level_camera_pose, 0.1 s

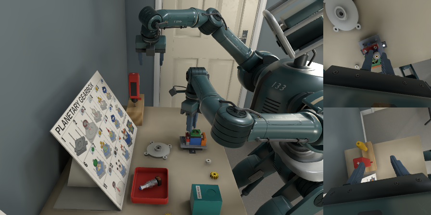R -33 291 942, 1 87 50, 100 -1 1, 70. L 132 496 783, 0 100 -1, 57 1 82, 23. Base. Camera 576, 2 47 88, 100 -3 0
R492573486501587550600499501070 L533624446500600499557501582023 B500500500

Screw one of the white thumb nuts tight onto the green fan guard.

R492573485 L533624446500600499509501600033
